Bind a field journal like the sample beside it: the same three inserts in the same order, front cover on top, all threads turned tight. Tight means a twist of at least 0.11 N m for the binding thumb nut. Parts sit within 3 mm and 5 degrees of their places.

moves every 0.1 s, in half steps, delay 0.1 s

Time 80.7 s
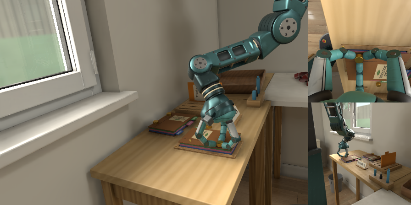C517 R533589410499600500441500581022t500480635i516509635m483510635e587510433

R502500500502382498500
R504498499502382498500
R504498499502384498500
R502498500500386498500
R502500500500388498500
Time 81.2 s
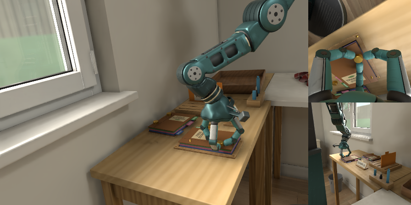C517 R533589410499600500401499488022t500479635i516509635m484510634e572500424

R500500500502386500500
R500500500502386500500t500501501i501501501m498501502
R502500500502386500500t500500501m500500502
R502500500500388500500t500504499i496498498m503498499
R502500500500446500500t500509495i489494493m511494493
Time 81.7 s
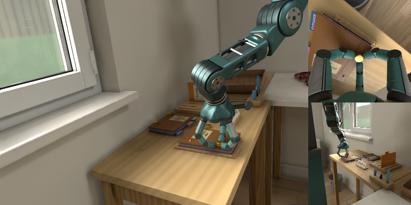C517 R533589410500600500461500408023t500479636i517510636m483510636e580504419

R500500500500534500500t500513492i484491488m515491488
R498500500500594500500t500509495i488493492m510494493
R498498500500612500500t500506497i492495495m507496496
R498498500500614500500
R498498500500616498500
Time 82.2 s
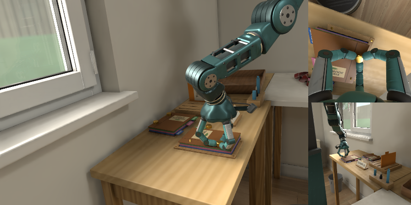C517 R533589410499600500423499437016t500482635i514508634m486508634e576502419

R498498500498616498500
R498498498498616500500t500505497i493496496m506497496
R498500498498614500500m505497496
R498500498498614500500i494497497m505497497
R498500498498614500500t500504497i495497497m504498497
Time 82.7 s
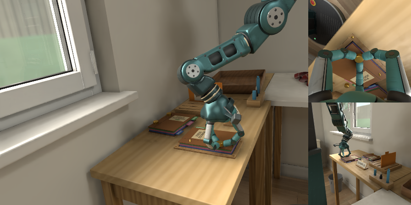C517 R533589410500600500407500536017t500482635i514508635m486508634e574502427

R498500498500614500500t500503498i496498498
R498500498500614502500t500502499i498499499m502499499
R498500498498612502500t500500501i500500499m501500500
R498498498498556502500t500499500i501501500m499500500
R498500498500466500500t500498500i502501500
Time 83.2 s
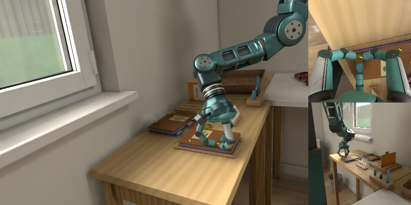C517 R534589410500600500480500598019t500482636i514508635m484509635e591512434

R498502498502406500500t500497499m499501499
R498502500500388500500t500498500i501501500
R498500500500384500500
R502500500500384498500
R504498501502384498500
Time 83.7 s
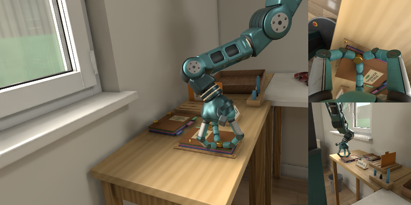C517 R533589410499600500413499549023t500479636i516509635m483510635e579506430

R504498501502386498500
R502500498502386500500
R500500498500386500500
R500500500500386498500
R500500500502386500500t500500501i501501501m498501502
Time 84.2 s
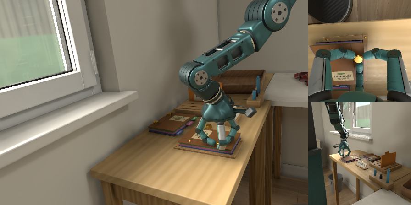C517 R533589410500600499414499449023t500479636i516509635m483510635e573499421

R502500500502386500500i499499501m502499502
R502500500502386500500
R502500502502416500500t500502500i499499500m501500500
R502500502502462500500t500506497i494496496m506497496
Rt500510495i489494492m510494492
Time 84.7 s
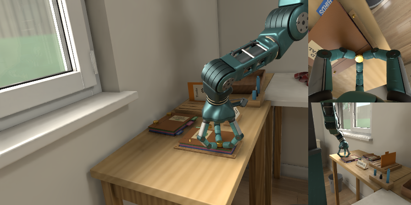C517 R534589410500600500486500401021t500480636i516509636m484509636e586507419

R498500500500500500500t500507496i491495493m508496494
Rt500504498i494497496m503498498
hold
R500500500498530502500m504498498
R498500500498574502500t500503498i495497497m502499498
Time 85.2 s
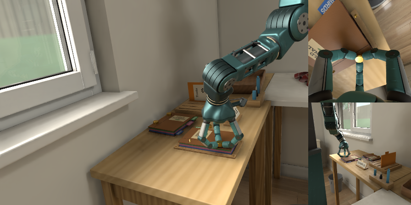C517 R534589410500600500485500401017t500482635i514508635m486508634e586508419

R498500498500604500500i496498498m502499499
R498500500500612498500
R500498500498614498500i496498497
R500498498498614500500t500504498i495497497m503498498
R500500498498614500500m504498497
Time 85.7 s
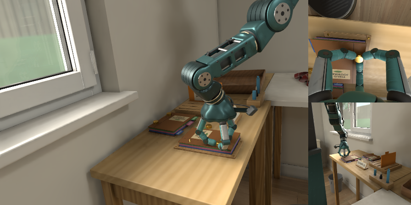C517 R533589410499600500411499455017t500482635i514508635m486508635e574500420

R500500498498614500500
R500500500498614500500
R500500498498614498500
R500500498500614498500
R500498498500612500500i496498497m504498498
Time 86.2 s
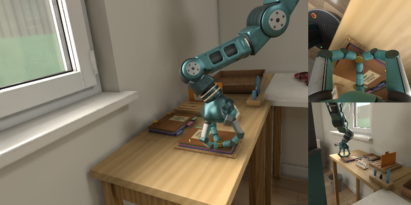C517 R533589410500600500416500555017t500482635i513508635m485509634e577504429

R500498498500612502500t500502499i498499499m502499499
R500500498498612502500t500499500i501500500m501500500
R500500498498556500500m499500500
R500500498500466500500t500498500i502501500m499500499
R498502498502406500500t500497500
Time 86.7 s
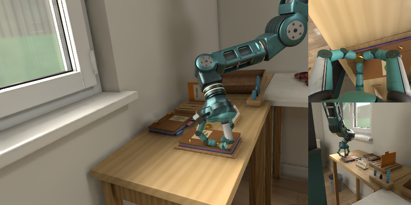C517 R534589410500600500475500597020t500481635i515509636m484509635e593513434

R498502500500386500500t500498500m499500499
R498500500500384500500
R502500500502384498500
R504500501502386498500
R504498501502386498500m501500500
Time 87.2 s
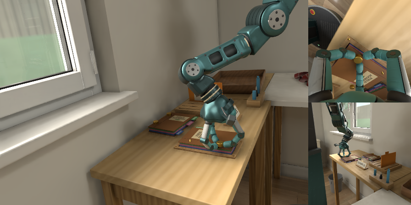C517 R533590410499600500404499530023t500479635i516509635m483510634e576503428

R502498500500386498500
R500500500500386498500
R500500500500386500500i502501500
R502500498502386500500t500500501i501500501m498501502
R502500498502388500500i499499501m502499502
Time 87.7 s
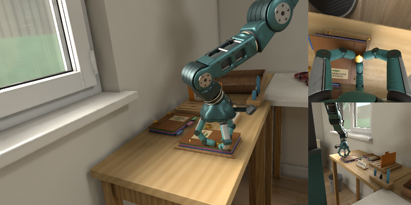C517 R533589410500600499427499432023t500479635i516509635m483510634e574500420

R500500500502388500500t500503499i496498498m502499499
R500500502500444500500t500508496i490494493m509495494
R500500502500534500500t500513492i485491488m514492489
R498500500500596502500t500507496i491495494m508496495
R498500500500612500500t500505497i493496496m505497497
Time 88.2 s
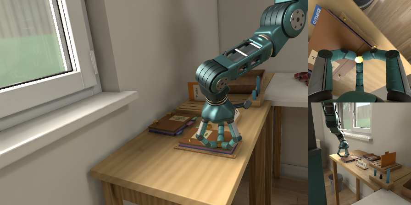C517 R534589410500600500455500411016t500482635i514508634m486508633e582505419

R500498500500614500500i492496496m506497497
R500498500500616500500t500506496i492495495m507496496
R500498500498616498500
R500500500498614498500t500506497m506496496
R500500500498614500500t500505497i493496495
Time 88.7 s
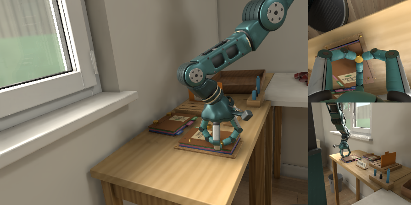C517 R533589410500600500400500495016t500482635i513508635m486508634e572499423

R500500498500614500500i494496496m505497497
R500500498500612500500
R500500498498612500500t500504498i495497497
R500500498498614502500t500502499i498499499m503499499
R498500498500614502500t500499500i499500500m501500500
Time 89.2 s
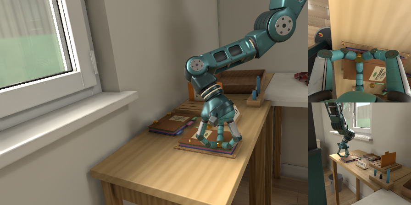C517 R533589410500600500445500584017t500482635i513508635m486508634e583508432

R499498496500556500500i501500500m499500500
R499500496500466500500t500498500i502501500
R498502498500404500500t500498500m499501499
R498502500500386500500
R498500500500384500500
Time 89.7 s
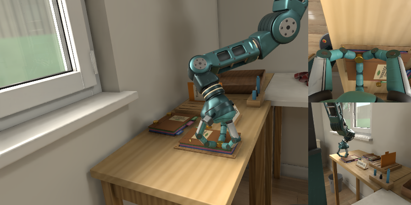C517 R533589410500600500441500581022t500479635i515509635m483510635e586510433

R502500500502382500500
R504500501502382498500
R502500500502384498500
R500498500502386498500
R500500500500388498500
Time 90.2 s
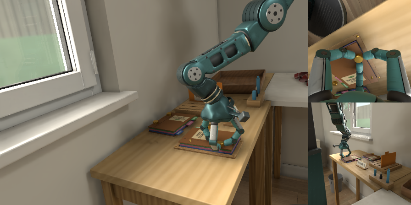C517 R533590410499600500401499488022t500479635i515509635m483510634e572500424

R500500500500388500500
R502500500502386500500t500500501i501500501m498501502
R502500500502386500500i499499501m502499502
R502500500500386500500i501500501
R502500500500416500500m499500500
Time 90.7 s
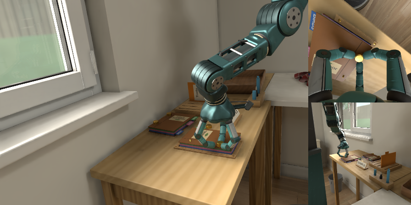C517 R533589410500600500461500408023t500479636i516509636m483510636e579504418

R502500502502460500500t500506498i494496496m505497497
Rt500511494i487492491m511494492
Rt500512493i484491488m513492490
Rt500506496i491495494m506496496
R500500500500512502500t500504498i494496496m504498498
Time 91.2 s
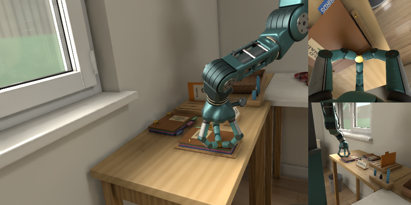C517 R533589410500600500488500401017t500482635i514508635m486508634e586508419

R500502500500552502500m503498498
R498502498498592500500t500503498i495497497
R498500500498610498500m503499498
R500500500500612498500
R500500500500614500500t500504498i494497497m504498498
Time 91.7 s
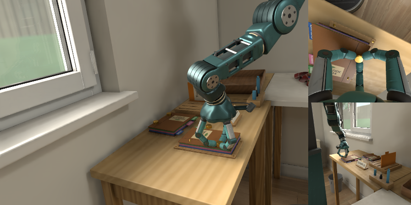C517 R533589410500600500429500430017t500482635i514508635m486508634e577502419

R500500500500614500500t500505498
R500500500500614500500m505497497
R500500498498614500500
R500500498498614500500
R500500498498612500500
